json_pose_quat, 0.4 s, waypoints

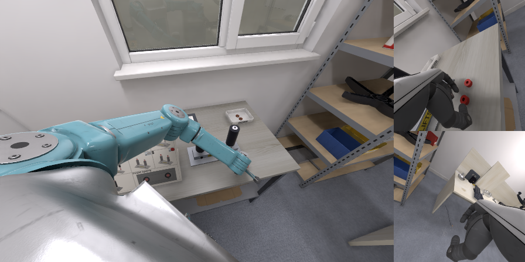R 503 -379 280, 0 0 -100, 41 -91 0, 22, tips 16 21 106, 17 72 108, 6 44 74. L 506 56 15, 0 0 -100, -100 -9 0, 19, tips 16 -23 106, 17 -70 107, 6 -44 73. Base. Head 36 48. Camera 122 46 640, 54 39 -74, 59 -81 0
{"right": {"position": [0.503, -0.379, 0.280], "rotation": [0.000, 0.978, 0.209, 0.000], "gripper": 0.022, "thumb": [0.016, 0.021, 0.106], "index": [0.017, 0.072, 0.108], "middle": [0.006, 0.044, 0.074]}, "left": {"position": [0.506, 0.056, 0.015], "rotation": [0.003, -0.738, 0.675, 0.000], "gripper": 0.019, "thumb": [0.016, -0.023, 0.106], "index": [0.017, -0.070, 0.107], "middle": [0.006, -0.044, 0.073]}, "base": [0.000, 0.000, 0.000], "head": [0.627, 0.837]}

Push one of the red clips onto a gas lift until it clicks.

{"right": {"position": [0.503, -0.379, 0.281]}, "left": {"position": [0.507, 0.056, 0.013], "rotation": [0.003, -0.737, 0.676, -0.002], "gripper": 0.021, "thumb": [0.016, -0.022, 0.107], "index": [0.016, -0.072, 0.108], "middle": [0.006, -0.044, 0.075]}, "head": [0.626, 0.836]}
